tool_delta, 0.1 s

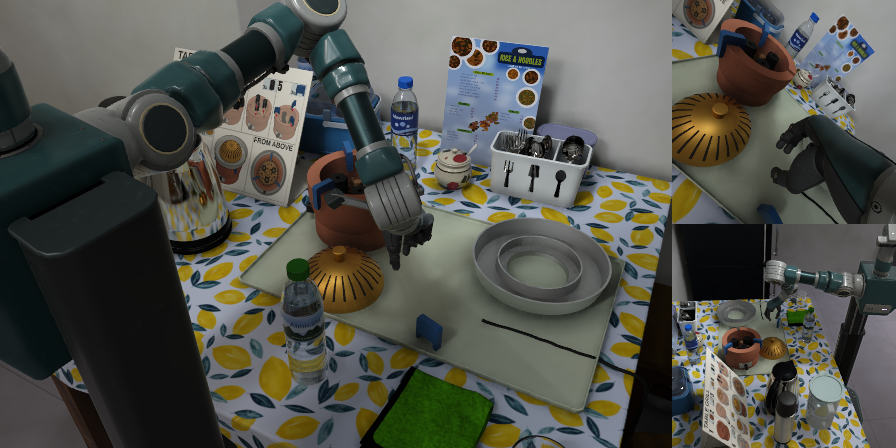R 84 703 827, 1 100 1, 32 -1 95, 28, tips 15 25 124, 24 68 126, 7 68 126, -10 40 66, -21 39 59. Base. Camera 845, -3 60 80, 100 4 0

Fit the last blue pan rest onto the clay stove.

R457467522501500528501t500500500i500500500m500500500l500500500 B500500500
